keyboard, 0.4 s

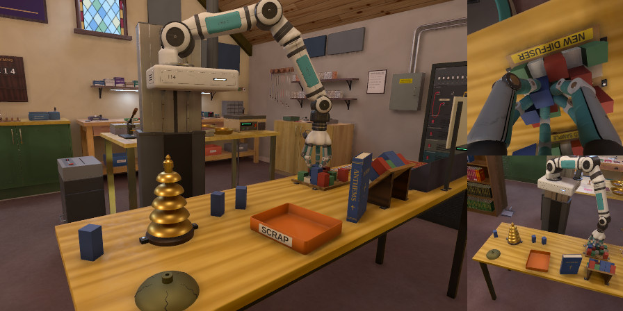R 351 262 1153, -1 100 -1, 82 0 -58, 30, tips 0 -25 145, 20 -1 144, 16 14 143, -14 19 145, -27 -8 146. Camera 1055, 0 19 98, 100 -2 0

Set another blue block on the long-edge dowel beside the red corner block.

> a2 r23 s1 i1 z7 thumb 0 -1 1 index 5 -4 2 middle 1 4 2 ring -1 1 1 little -2 0 1
